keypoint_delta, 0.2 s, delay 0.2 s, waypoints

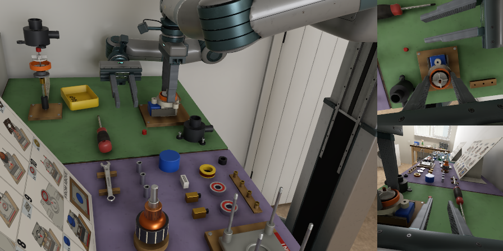R -141 426 884, 29 34 -90, -95 0 -30, 40. L -22 407 932, 0 100 0, -30 0 95, 54. Base. Camera 484, 5 48 88, 100 -10 0

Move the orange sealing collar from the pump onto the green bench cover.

R500500500500500499500500499 L499462495504500490498500508 B501500500
